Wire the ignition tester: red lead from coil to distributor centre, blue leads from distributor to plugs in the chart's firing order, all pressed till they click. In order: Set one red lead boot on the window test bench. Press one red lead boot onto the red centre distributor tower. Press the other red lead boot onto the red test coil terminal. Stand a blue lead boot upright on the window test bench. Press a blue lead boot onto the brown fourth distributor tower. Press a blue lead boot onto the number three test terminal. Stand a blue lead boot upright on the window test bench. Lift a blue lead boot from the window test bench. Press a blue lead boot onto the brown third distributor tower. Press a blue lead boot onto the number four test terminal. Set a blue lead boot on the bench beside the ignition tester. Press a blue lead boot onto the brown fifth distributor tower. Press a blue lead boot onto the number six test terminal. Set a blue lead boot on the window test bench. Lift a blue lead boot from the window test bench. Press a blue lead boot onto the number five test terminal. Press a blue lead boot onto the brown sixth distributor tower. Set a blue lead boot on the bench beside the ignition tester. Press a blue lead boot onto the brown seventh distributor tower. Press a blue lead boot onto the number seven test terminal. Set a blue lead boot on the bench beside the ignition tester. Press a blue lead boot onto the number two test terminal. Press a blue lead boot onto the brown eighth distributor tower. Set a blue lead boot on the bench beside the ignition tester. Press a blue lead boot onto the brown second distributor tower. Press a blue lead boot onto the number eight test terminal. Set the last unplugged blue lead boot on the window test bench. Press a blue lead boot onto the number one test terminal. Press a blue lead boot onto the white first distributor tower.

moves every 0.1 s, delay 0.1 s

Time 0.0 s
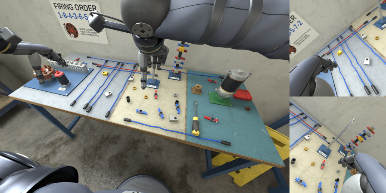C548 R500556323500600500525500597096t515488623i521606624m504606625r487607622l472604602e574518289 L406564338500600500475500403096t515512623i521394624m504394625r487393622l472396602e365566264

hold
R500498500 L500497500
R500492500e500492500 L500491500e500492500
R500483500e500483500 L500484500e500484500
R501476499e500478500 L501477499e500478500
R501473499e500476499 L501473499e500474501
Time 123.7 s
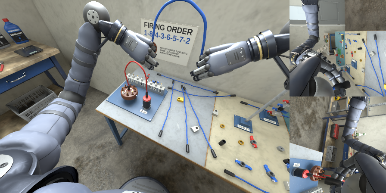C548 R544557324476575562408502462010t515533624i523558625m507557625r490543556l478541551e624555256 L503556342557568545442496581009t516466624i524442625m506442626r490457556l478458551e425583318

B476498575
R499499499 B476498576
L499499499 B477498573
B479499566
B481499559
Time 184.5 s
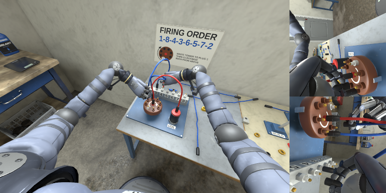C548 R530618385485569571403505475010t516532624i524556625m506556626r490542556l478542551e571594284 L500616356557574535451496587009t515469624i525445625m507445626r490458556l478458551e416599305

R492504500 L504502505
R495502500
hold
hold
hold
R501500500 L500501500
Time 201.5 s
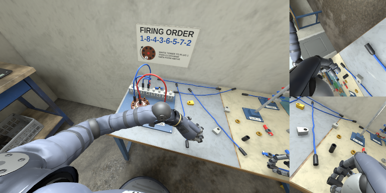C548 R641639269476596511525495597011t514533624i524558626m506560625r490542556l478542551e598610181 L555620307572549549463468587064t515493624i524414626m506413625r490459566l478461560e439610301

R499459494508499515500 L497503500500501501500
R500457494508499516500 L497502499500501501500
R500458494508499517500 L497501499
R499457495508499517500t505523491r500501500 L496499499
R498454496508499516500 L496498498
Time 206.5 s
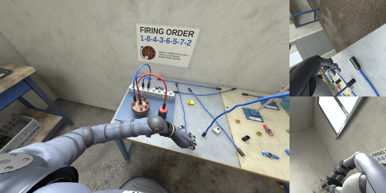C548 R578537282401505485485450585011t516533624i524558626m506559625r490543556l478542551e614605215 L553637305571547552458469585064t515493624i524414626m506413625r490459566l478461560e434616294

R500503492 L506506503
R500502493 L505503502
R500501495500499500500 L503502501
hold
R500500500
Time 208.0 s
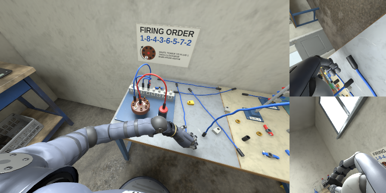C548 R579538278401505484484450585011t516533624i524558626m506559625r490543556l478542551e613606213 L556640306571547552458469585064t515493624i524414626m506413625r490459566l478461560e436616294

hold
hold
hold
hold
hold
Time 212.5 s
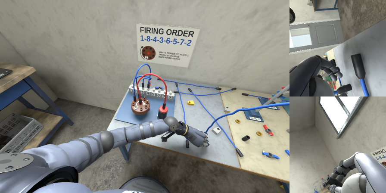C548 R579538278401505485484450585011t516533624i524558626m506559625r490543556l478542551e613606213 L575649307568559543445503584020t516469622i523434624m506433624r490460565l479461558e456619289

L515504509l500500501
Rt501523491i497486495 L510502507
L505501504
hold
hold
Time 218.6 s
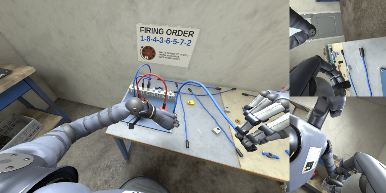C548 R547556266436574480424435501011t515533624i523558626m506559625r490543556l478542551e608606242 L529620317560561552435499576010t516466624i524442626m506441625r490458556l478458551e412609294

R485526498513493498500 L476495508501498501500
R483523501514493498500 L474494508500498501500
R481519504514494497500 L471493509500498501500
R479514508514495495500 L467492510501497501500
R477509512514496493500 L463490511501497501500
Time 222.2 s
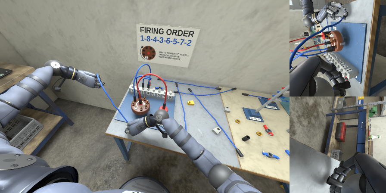C548 R477650321455573551425500434011t515533624i523558626m507560625r490543556l478542551e567621257 L429609374530565570416483552009t515467624i524442626m506441625r490457556l478458551e374576280

Rt501498500i500502500m500502500
Rt501497500i499504500m500503500
Rt501497500i500504500m500504500
Rt500489500i500513500m500512500r500498504l501498503
Rt500482500i500520499m500518500r500499504l501497504
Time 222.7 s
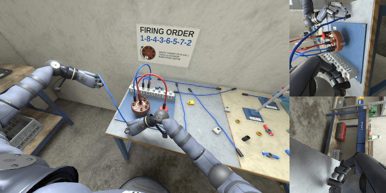C548 R477650321455573551425500434020t516528624i523563626m507564625r490543556l478542551e567621257 L429609374530565570416483552009t515467624i524442626m506441625r490457556l478458551e374576280

Ri500518499m500517500r500498507l500499504
Rl500499502
Rr500500504l500500502
Rr500500502
Rr500500502l501500502
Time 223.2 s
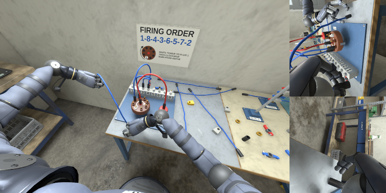C548 R477650321455573551425500434057t515511624i523583625m507583625r490541564l478540556e567621257 L429609374530565570416483552009t515467625i524442626m506441625r490457556l478458551e374576280

hold
Rr500500502l500500502
R501499499l500500502
R501498499499500499500
R503495499497500497500
R504491499495500496500l501499501
R505487498494500495500
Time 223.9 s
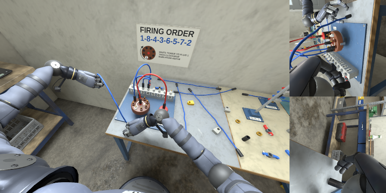C548 R478649321457576549425500434057t515511624i523583625m507583625r490541566l478540559e567620259 L429609374530565570416483552009t515467625i524442626m506441625r490457556l478458551e374576281

R506485497492500493500
R507484497491500492500
R507484497492500493500
R506487498493500494500
R504491499495500496500
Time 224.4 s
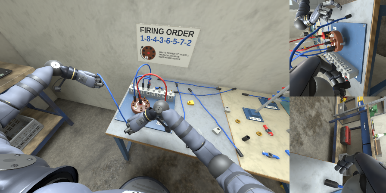C548 R482642319467586538425500434057t515511624i523583625m507583625r490540566l479539560e567615266 L429609374530565570416483552009t515467625i524442626m506441625r490457556l478458551e374576280

R502496499
R501499499499500499500
hold
hold
R493507501502500501500t500505500i500495500m500496500
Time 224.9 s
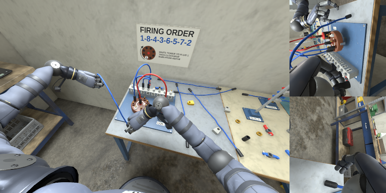C548 R483640319470589534425500434057t515511624i523583625m507583625r490540566l479539560e567614267 L429609374530565570416483552009t515467625i524442626m506441625r490457556l478458551e374576280

R486514502503499503500m500495500
R481519505503499503500t500505500i500495500m500495500
R479519509504500503500t500504500i500495500m500495500
R482516511t499504500i500495500m500495500
R488511510t499504500m500495500
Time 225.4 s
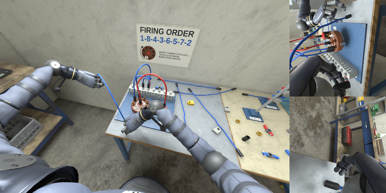C548 R474648322466586539426500433044t516517624i523576625m507576625r490540567l479539560e560616267 L429609374530565570416483552009t515467625i524442626m506441625r490457556l478458551e374576280

R493505507t500504500i500496500m500495500e496493508
R497502503t500504500i501496500m500495500e503493508
Rt500504500i501496500m500495500
R500501500t500504500i500496500m500495500
R500500500t500504500i500496500m500495500
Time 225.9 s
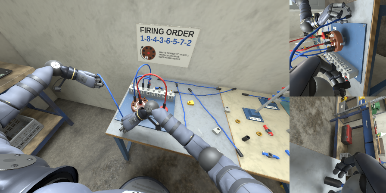C548 R472651324466585539425500433031t515523624i524570625m506569625r490540566l479539560e559613269 L429609374530565570416483552009t515467625i524442626m506441625r490457556l478458551e374576280

Rt500504500i500496500m500495500
Rt500504500i500496500m500495500
Rt500504500i500496500m500495500
Rt500505500i500496500m500495500
Rt500505500i500496500m500495500
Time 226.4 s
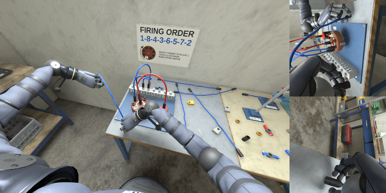C548 R472651324465585539425500433019t515528624i524563625m506561625r490540566l479539560e559613269 L429609374530565570416483552009t515467625i524442626m506441625r490457556l478458551e374576280

Rt500505500i500496500m500495500
Rt500505500i500496500m500494500
Rt500500499m500499500
Rt500507498i499498499m500497498r500500499l500500499
Rt501514495i499495498m499495496r500500497l500500498
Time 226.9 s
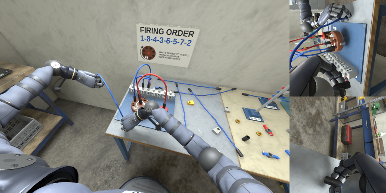C548 R472651324465585539425500433012t515531625i524559626m507556626r490540566l479539560e559613269 L429609374530565570416483552009t515467625i524442626m506441625r490457556l478458551e374576281

Rt502520494i498492497m499491495l501500497
Rt502518494r500500497
Rr500500497l501501497
Rr500500497
Rt501516495i499493498m500493497l500500498
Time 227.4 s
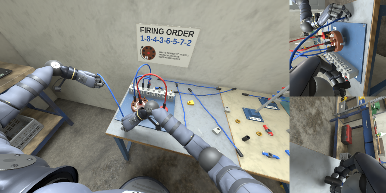C548 R472651324466585539425500433009t515534624i523560625m506555625r490540562l479539556e559613269 L429609374530565570416483552009t515467625i524442626m506441625r490457556l478458551e374576280

Rt501508498i500498499m500500499r500500501l501500501
Rt500498500i500504500m500508500r500500503l500499502
Rt500493500i500507500m500511500r500501504l500499503
Rt500492500i500507500m500511500r500500502l500500502
Rm500506500r500500502l500500502
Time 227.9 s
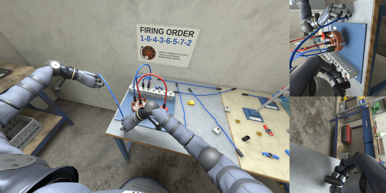C548 R472651324466585539425500433019t515530624i524565625m506564625r490541564l479538557e559613269 L429609374530565570416483552009t515467625i524442626m506441625r490457556l478458551e374576280

Ri500501500
hold
Rt500500501l500500501
R501499499500500501500
R501499499501500502500t500501500m500500501
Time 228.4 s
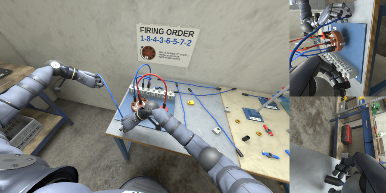C548 R472651324465585539425500433027t515526625i524567625m506568625r490540566l479539559e559614269 L429609374530565570416483552009t515467625i524442626m506441625r490457556l478458551e374576280

R502499498501500503500
R502499498501500503500
Rm500499500
hold
hold
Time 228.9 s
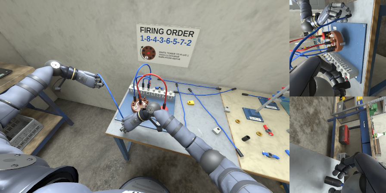C548 R472650324462583540425498433026t515527624i524567625m506567625r490540566l479539560e561615267 L429609374530565570416483552009t515467625i524442626m506441625r490457556l478458551e374576280

Rt500504500i500496500m500495500
hold
Rt500504500i500495500m500495500
Rt500504500i500495500m500494500
Rt500504500i500495500m500494500
Rt500504500i500495500m500494500
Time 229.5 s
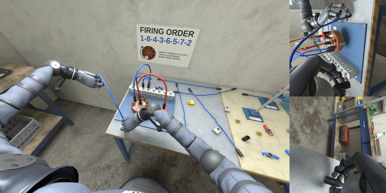C548 R472650324462583540425498433014t515531624i524561625m506560626r490540566l479539560e561615267 L429609374530565570416483552009t515467625i524442626m506441625r490457556l478458551e374576280

Rt500501500i500499500m500498499
Rt500508498i499497499m500496498r500500499l500501499
Rt501515495i499495498m499494496r500500497l501500497
Rt501519493i499493497m499492496
Ri499493497r500500497l501501497
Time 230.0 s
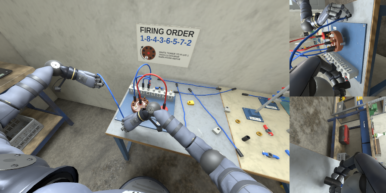C548 R472650324462583540425498433011t515533624i524559625m506558625r490540564l479539558e561615268 L429609374530565570416483552009t515467625i524442626m506441625r490457556l478458551e374576280

Rt501517494i498491497m500490496r500500497l501500497
hold
Rr500500497l500500498
hold
Ri499492497r500501497l500501498
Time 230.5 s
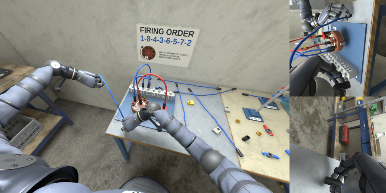C548 R472650324462583540425498433010t515533624i523559625m507558626r490540559l479540553e561615268 L429609374530565570416483552009t515467625i524442626m506441625r490457556l478458551e374576280

hold
hold
Rr499501498l500501499
hold
hold
Rr500501499l500501499
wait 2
R501494499 L503492499499498500500
R502487499 L506484498498497500500
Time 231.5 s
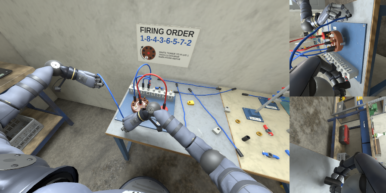C548 R472649324462584540425498433010t515533624i524559625m507558626r490542556l478542551e561615267 L429608374529565570415484551009t515467625i524442626m506441625r490457556l478458551e374575280

R505478499 L510475496498496501500
R507472499 L514469495497495501500
R511464498 L518461495496493501500
R515458498501500501500 L521456494496491501500
R520455497 L525456494496490500500e504490512
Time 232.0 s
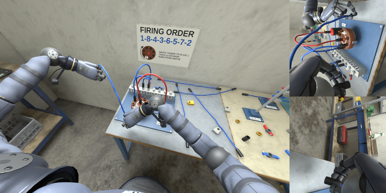C548 R477633323462583541425498433010t515533624i524559625m507558626r490542556l478542551e567611270 L437590371520570569410484542009t515467625i524442626m506441625r490457556l478458551e373570283

R524455497501499500500 L527459494496490500500e507492516
R527455496501499501500 L528463494496490499500
R531456497502500501500 L529466494497489499500
R534457498502501501500 L531467494498488499500
R536458498502501502500 L532468494498487499500
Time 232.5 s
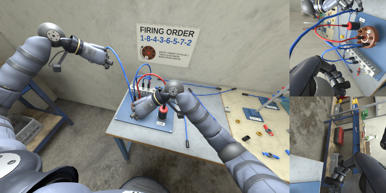C548 R492608321461581543425499433010t515533624i524559625m507558626r490542556l478542551e579604273 L452571368507573568404487524009t515467625i524442626m506441625r490457556l478458551e380567294

R537459500503503502500 L534468494497487498500
R537460503504504502500 L536468495497486498500
R538462506505506503500 L539468495498485498500
R539466509506508504500 L541469494498484498500
R539472513506509504500 L543471494499483498500
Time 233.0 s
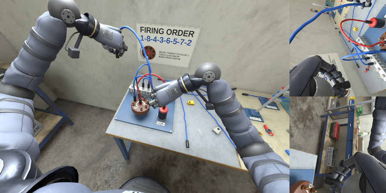C548 R513587324461575554420500441010t515533624i524559625m507558626r490542556l478542551e592597271 L471554365491576564401490498009t515467625i524442626m506441625r490457556l478458551e396562311

R539479516506510504500 L545475494500483498500
R538488519506510503500 L546483494501482498500
R536496522506510502500 L547490495501482499500
R535506525505510502500 L548498495503482499500
R533515527504509502500 L548506494504483499500
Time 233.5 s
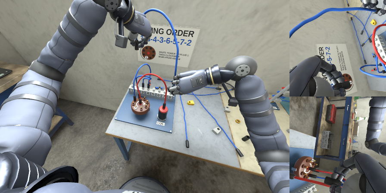C548 R533582335468566568410501456010t515533624i524559625m507558626r490542556l478542551e601596265 L495546362472576559407493465009t515467625i524442626m506441625r490457556l478458551e422552324

R529523529503507501500 L545515494504484500500
R525528531503506500500 L540522495505485501500
R519532534502506500500 L533530496505487501500
R513534535502505500500 L526536496503489500500
R506533534502504500500 L517542497502492500500
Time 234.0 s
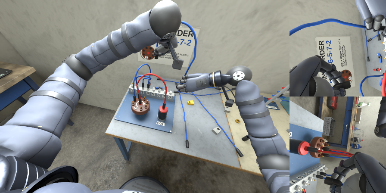C548 R546597353475563574406501467010t515533624i524559625m507558626r490542556l478542551e600600262 L514559359456571555419496441009t515467624i524442626m506441625r490457556l478458551e443554327

R500531532501503500500 L509545498502495501500
R494528530 L501548498
R491525527500502499500 L496549499e489526496
R487521524 L491548500e484524495
R485517522501502500500 L488545500500501500500e481523494
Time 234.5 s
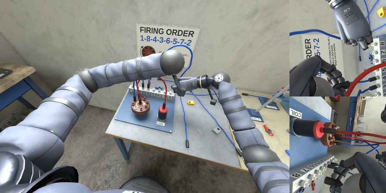C548 R543612368478563575405502470010t516533624i524559625m507558626r490542556l478542551e591601269 L515584359453569554422496437009t515467624i524442626m506441625r490457556l478458551e441568325

R483514520501502500500 L486543500e480523493
R481512519 L485540501e479519493
R480509517500501500500 L484536502500501500500
R479506515500501500500 L483532502
R479504513 L483529502
